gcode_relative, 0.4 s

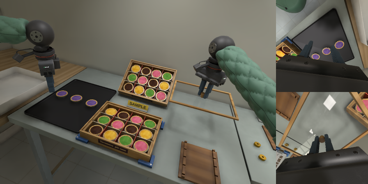R 660 -713 160, 0 0 -100, 85 53 0, 19. L 671 -58 144, 0 0 -100, 92 39 0, 60. Camera 82 -356 513, 84 -9 -53, -4 -99 11

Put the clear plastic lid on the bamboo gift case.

T1 G91 G1 X-52.6 Y81.8 Z0.6 A0.0 B0.0 C0.0 S0.2
